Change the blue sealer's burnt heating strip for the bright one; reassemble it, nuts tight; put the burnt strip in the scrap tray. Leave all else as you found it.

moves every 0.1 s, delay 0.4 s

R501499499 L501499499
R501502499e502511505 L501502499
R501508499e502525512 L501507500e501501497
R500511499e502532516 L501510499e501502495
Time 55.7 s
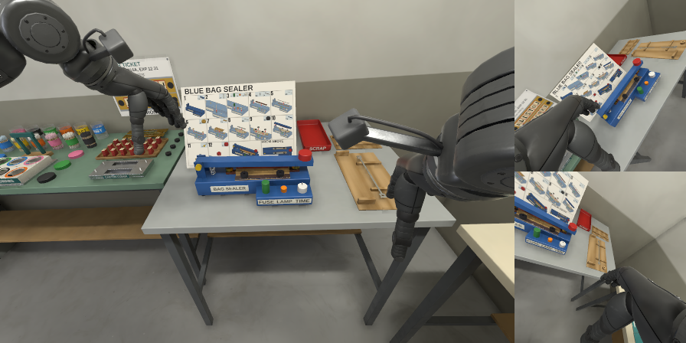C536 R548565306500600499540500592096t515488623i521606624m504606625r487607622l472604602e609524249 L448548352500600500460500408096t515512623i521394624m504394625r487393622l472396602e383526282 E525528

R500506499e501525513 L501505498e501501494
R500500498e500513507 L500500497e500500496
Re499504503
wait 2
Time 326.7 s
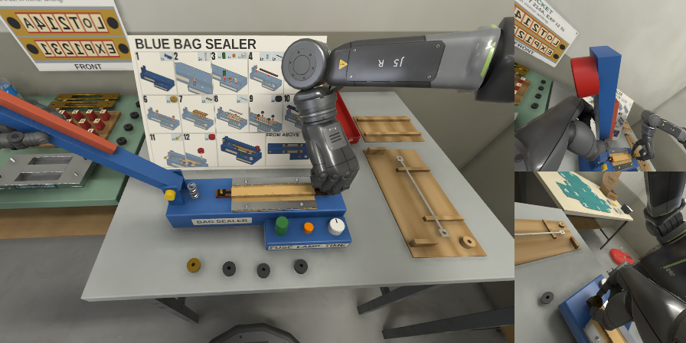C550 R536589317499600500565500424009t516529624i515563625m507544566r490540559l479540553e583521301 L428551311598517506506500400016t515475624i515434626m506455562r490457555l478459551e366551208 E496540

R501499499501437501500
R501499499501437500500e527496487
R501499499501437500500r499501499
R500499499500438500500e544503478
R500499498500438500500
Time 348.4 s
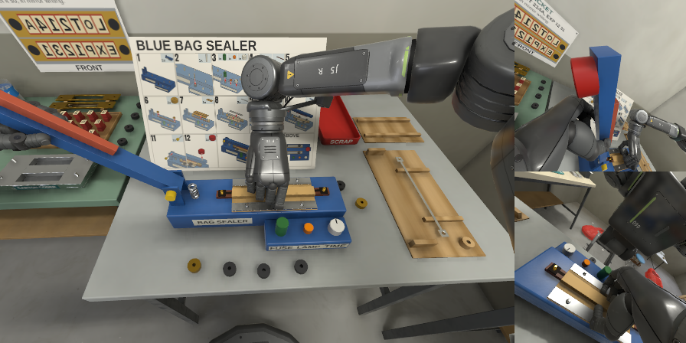C550 R511597316500600498506498400011t517529606i518565607m506543575r490540566l479539559e569526307 L428551311598517506506500400016t515475624i515434626m506455562r490457555l478459551e366551208 E496540

R501501499t500500499i500499499
Rt501506498i501494497m500500497r500500498l500501498
Rt501511496i502489495r500500497l500500497 Lt504485496
Rt501513495i502488494m500500497
Rt502513494i503487493m500500497r500500497l501500498
Rt502514494m500500497r500500497l501501498
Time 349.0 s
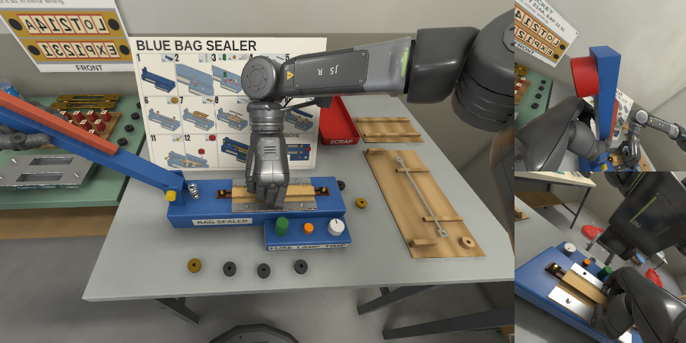C550 R511598316500600498506498400007t517530605i518562607m506543574r490540566l479539559e569526307 L428551311598517506506500400016t515475624i515434626m506455562r490457555l478459551e366551208 E496540

Rm500500497l501501498
Ri501486493m500500497r500500497l500500498
R502498499m500500497l500500498
R501495499
R500491499t502513494m500500497r500501497l500501498
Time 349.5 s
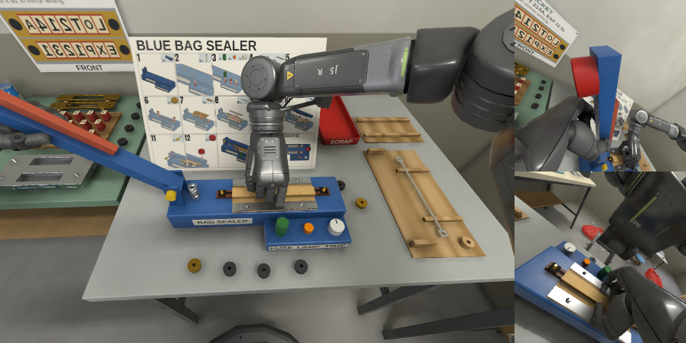C550 R511597316500600498506498400006t518532606i520562607m506543569r490540562l479540555e569526307 L428551311598517506506500400016t515475624i515434626m506455562r490457555l478459551e367551208 E496540

R500488499
R501487498
R501487499m500501498r500501499l500501499
R501491499
hold
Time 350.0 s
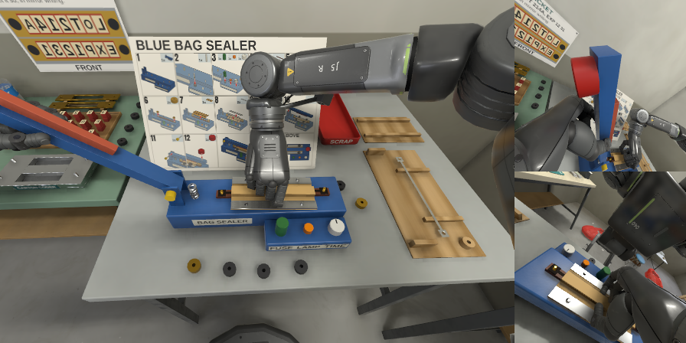C550 R511595315500600498506498400006t517532606i518562608m506544564r490541557l479541552e569525306 L428551311598517506506500400016t515475624i515434626m506455562r490457555l478459551e366551208 E496540

Rm500501500r499501499
hold
hold
R501495499502500497500
R501492499503500494500
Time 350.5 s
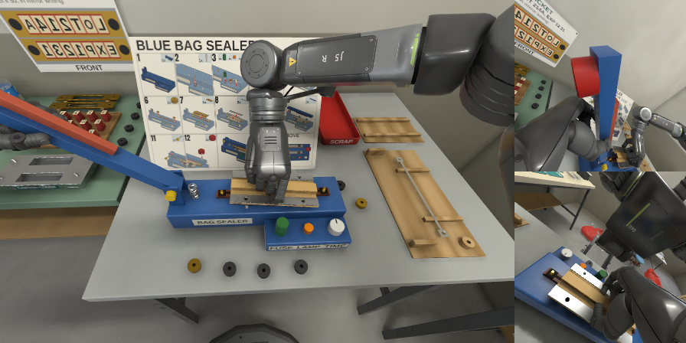C550 R511592315500600498506498400007t518531607i518562608m506545562r490542557l478542551e570524306 L428551311598517506506500400016t515475624i515434626m506455562r490457555l478459551e366551208 E496540

R505490499502496495500
R511490500501493498500
R522492501500489500500e509494496
R532496502500487500500e516495495
R538499504500486500500e519497495
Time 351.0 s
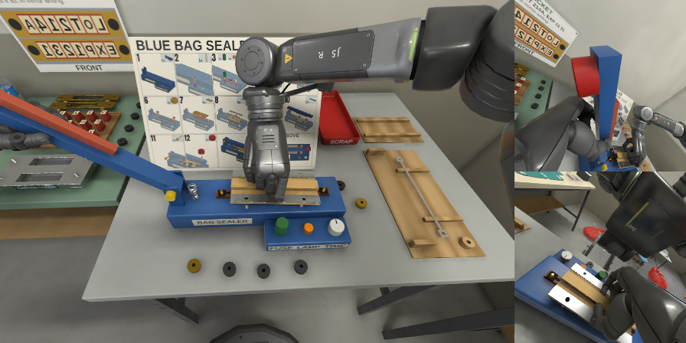C550 R511590316506600501508500400007t518531607i518562608m506545563r490542556l478542551e568522305 L428551311598517506506500400016t515475624i515434626m506455562r490457555l478459551e366551208 E496540

R540498505500486500500
R541498506500485500500
R541498508500486500500
R541499510500486500500
R541499511500486499500
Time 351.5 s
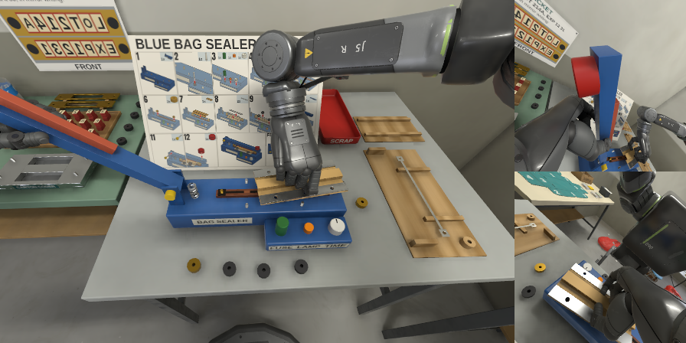C550 R525588317505600502528501404007t518531607i518562608m506545563r490542556l478542551e574519303 L428551311598517506506500400016t515475624i515434626m506455562r490457555l478459551e366551208 E496540

R540498513500485499500e519500492
R539498515500486499500e515499493 Lt502485496
R538498517500486500500
R538499518500486500500
R537499520500485500500
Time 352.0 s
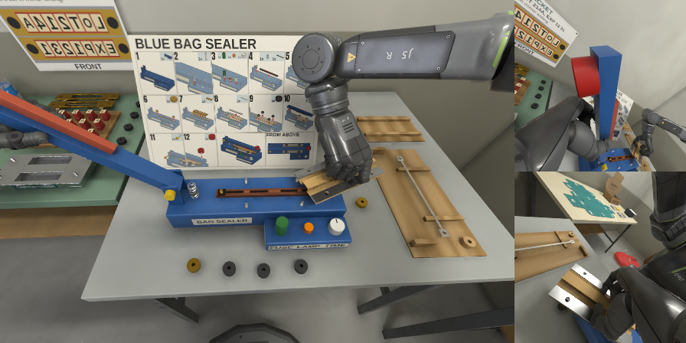C550 R546587323505600503551500414007t518531607i518562608m506545563r490542556l478542551e587520299 L428551311598517506506500400016t515475624i515434626m506455562r490457555l478459551e366551208 E496540

R536499522501486499500
R534499524501486499500
R533498526501486499500t500513494i503486492r500501500
R531498527500486500500
R530499529500485500500e501500499
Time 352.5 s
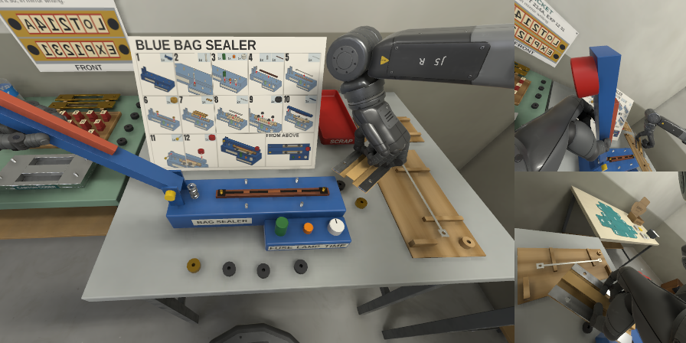C550 R567588335503600504574500432007t518531607i518562608m506545563r490542556l478542551e596522295 L428551311598517506506500400016t515475624i515434626m506455562r490457555l478459551e366551208 E496540

R528499530501485500500
R527498532501485500500
R525498533501486500500
R524499534501486499500
R522498535501486499500
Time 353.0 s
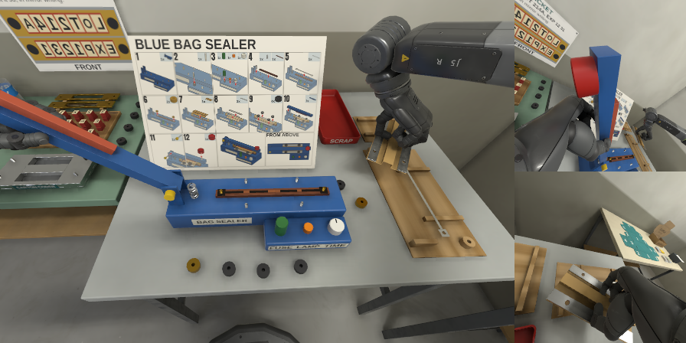C550 R581587348502600504587500451007t517531607i519562608m506545563r490543556l478542551e599522294 L428551311598517506506500400016t515475624i515434626m506455562r490457555l478459551e366551208 E496540

R520498536501485500500
R518498537501485500500
R517499538501486500500
R516500539502485500500
R514505536502485500500
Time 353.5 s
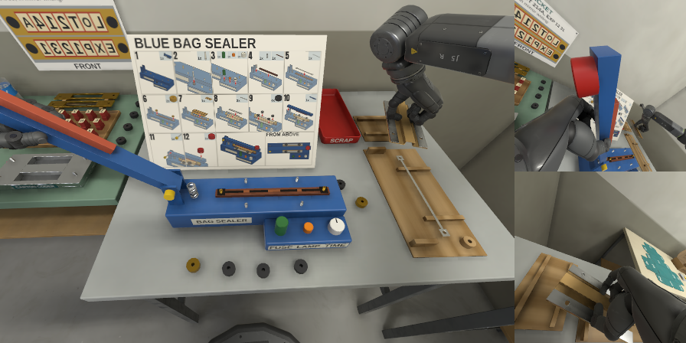C550 R594587367501600504597500478007t517532607i519562608m506545563r490543556l478542551e596526297 L428550311598517506506500400016t515475624i515434626m506455562r490457555l478459551e366551207 E496540

R510514526501486500500
R505524515501488500500
R502524506
R501519501
R500513500
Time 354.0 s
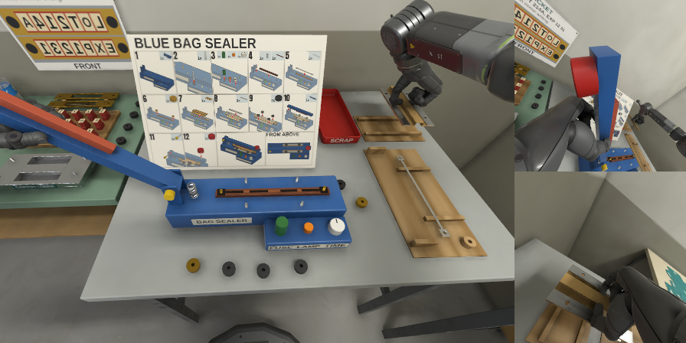C551 R602589384500600505600500501007t517532607i519562608m506545563r490543556l478542551e589532302 L428551311598517506506500400016t515475624i515434626m506455562r490457555l478459551e366551207 E496540

R499509500
hold
R500500499
hold
R501498498500499500500
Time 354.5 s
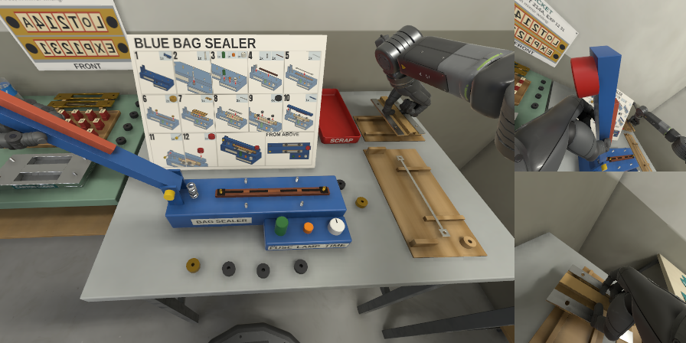C551 R602600387500600505600500509007t517532607i519562608m506545563r490543556l478542551e588538304 L428550311598517506506500400016t515475624i515434626m506455562r490457555l478459551e366551207 E496540

hold
hold
hold
R501505501500504500500
R502511501499506500500
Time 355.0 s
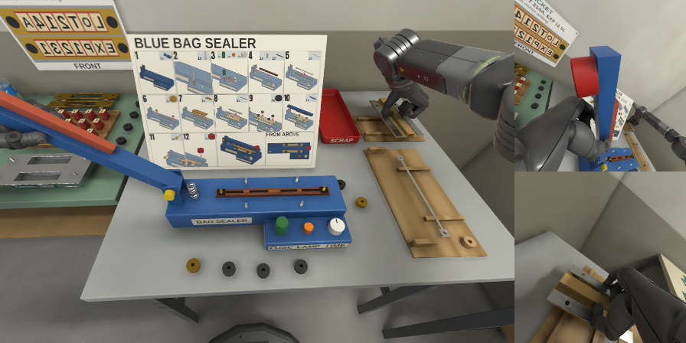C550 R602600387500600505600500510007t517532607i519562608m506545563r490543556l478542551e589538304 L428550311598517506506500400016t515475624i515434626m506455562r490457555l478459551e366551207 E496540

R501514501499506499500
R501512500500504499500
R501511499500502500500
R502508498500501500500
R501504499
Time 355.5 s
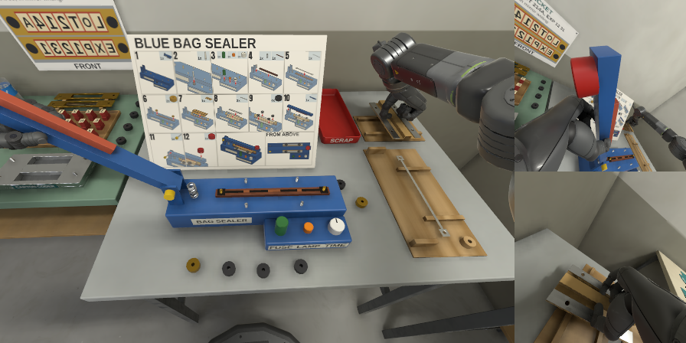C551 R603603388500600504600500504007t517532607i519562608m506545563r490543556l478542551e586541305 L428551311598517506506500400016t515475624i515434626m506455562r490457555l478459551e366551207 E496540

hold
R500499499
hold
R501500498t501510496i501489494
R501501498498498500500t500503499i500496498
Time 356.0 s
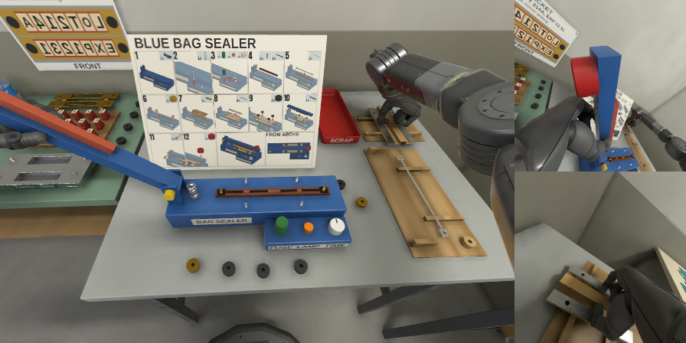C550 R603608388501600504600499501007t517532607i519562608m506545563r490543556l478542551e582546307 L428550311598517506506500400016t515475624i515434626m506455562r490457555l478459551e366551207 E496540

R501501498496497500500t500499500i500501500
Rt500499500
R502501499t500498500i501502500
R503501499t500497500i500503500
R504501499t499493500i499507500m500499502r500499501l500499501
R505501499t499487501i498513500m500499505r500498504l500500503
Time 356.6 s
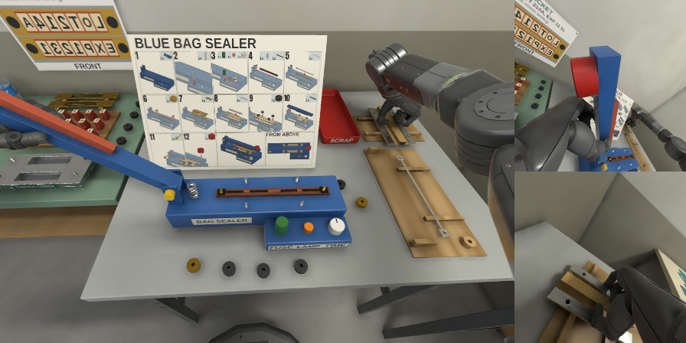C550 R603608388501600502600499504008t517531607i518562608m506545563r490543556l478542551e582547307 L428551311598517506506500400016t515475624i515434626m506455562r490457555l478459551e366551208 E496540

R505501499t496483501i497518499m500500506r500499503l500499503
R504501499t496484501i497515499m500500506r500499507l501498506
R503501499t498489500i498507499m500500506r500499505
R503501499t500494499i500498500m500499505r500499505l500500503
Rt502497499i501495501r500500502l500500502
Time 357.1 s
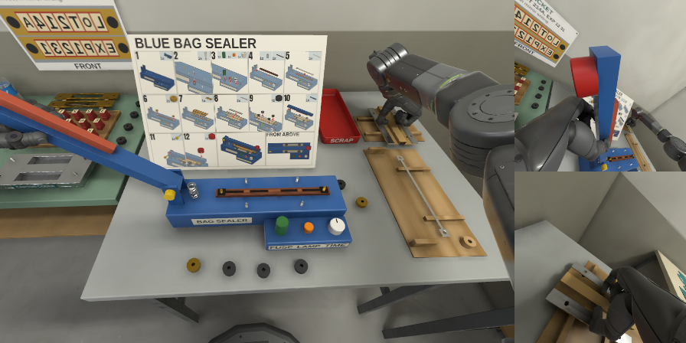C550 R604608388501600501600499504021t517522606i517573608m506544566r490541559l478541553e581547308 L428551311598517506506500400016t515475624i515434626m506455562r490457555l478459551e366551208 E496540

Rr500500502
Rt502500498
R501502499t502500498i500499500l501500501
Rt503501498
R502501499500500500500
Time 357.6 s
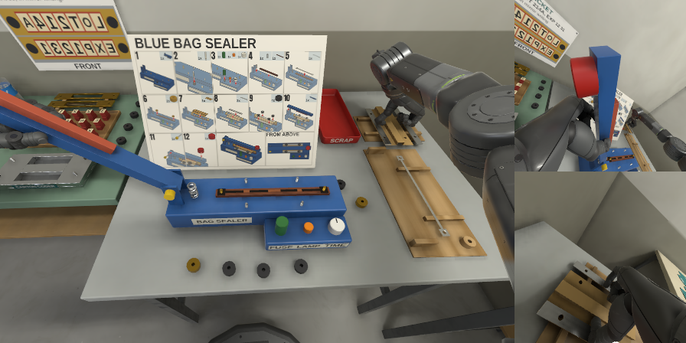C550 R605608388501600501600499504036t514511608i516580607m506544574r490540565l478539559e581548308 L428551311598517506506500400016t515475624i515434626m506455562r490457555l478459551e366551208 E496540

Rt502501498
hold
Lt504485497
hold
Rt500499499
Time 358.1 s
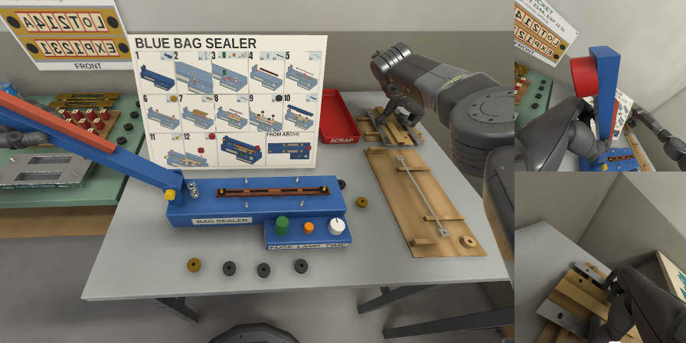C550 R605608388501600500600499504032t516513608i516578608m506544574r490540566l479539560e582548308 L428551311598517506506500400016t515475624i515434626m506455562r490457555l478459551e366551208 E496540

hold
R501499500t499499499
R500498500
R496497500
R492498499
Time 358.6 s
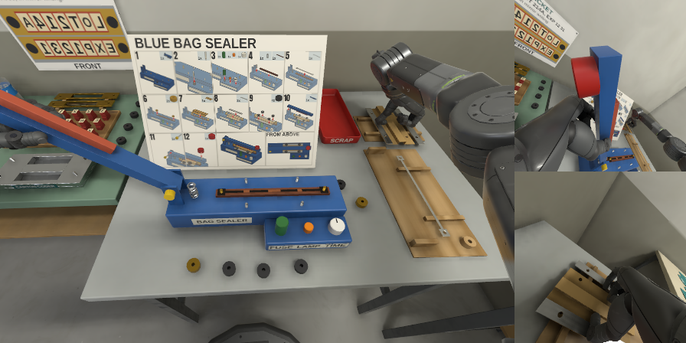C550 R605608388501600500600499504031t517515607i516578608m506544574r490540566l479539560e581548308 L428551311598517506506500400016t515475624i515434626m506455562r490457555l478459551e366551208 E496540

R489498498t499500500
R489499498
R490499498
R492500499t501500500
R496500499t501500500
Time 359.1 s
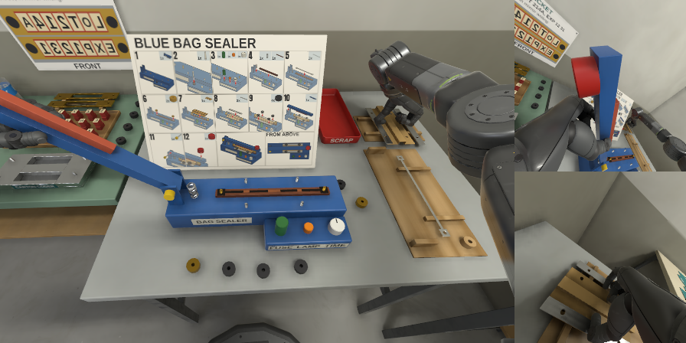C550 R603608388501600500600499504031t516515607i516578608m506544574r490540566l479539560e580547308 L428550311598517506506500400016t515475624i515434626m506455562r490457555l478459551e366551207 E496540

R499497499
R502490498
R503480499
R504472499
R504472499
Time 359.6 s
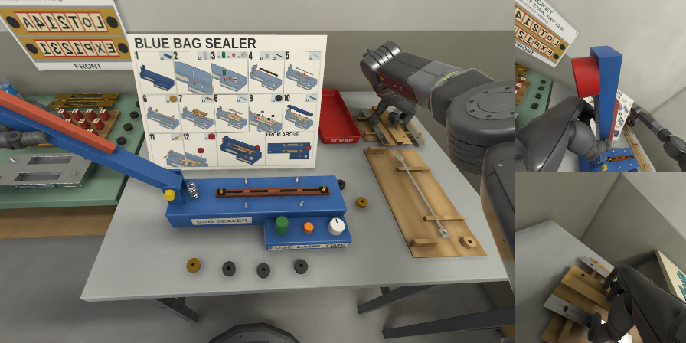C550 R599608388501600500600499504030t516516607i516578608m506544574r490540566l479539560e580546308 L428551311598517506506500400016t515475624i515434626m506455562r490457555l478459551e366551207 E496540

R503484498
hold
R501499499
R501499499 Lt502485496
R500495498t500503499i500496500
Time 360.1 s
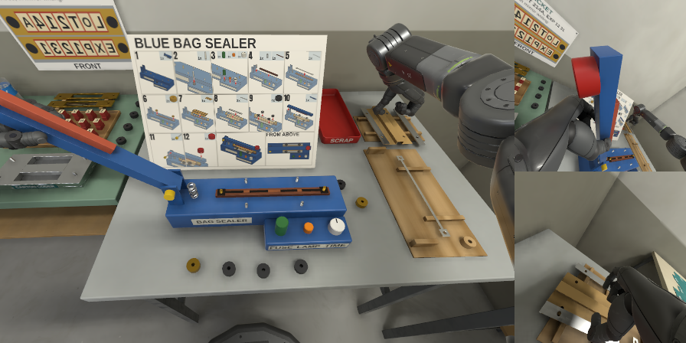C550 R600597388501600501600499504030t516516607i516578608m506544574r490540566l479539560e581541307 L428550311598517506506500400016t515475624i515434626m506455562r490457555l478459551e366551207 E496540

R500483496500502500500t501509499i501491500
R499473490500505500500t501512499i501488500
R494475476500510500500t501511500i501488500
R491483461500514500500i502488500
R487491451500517499500i501495500
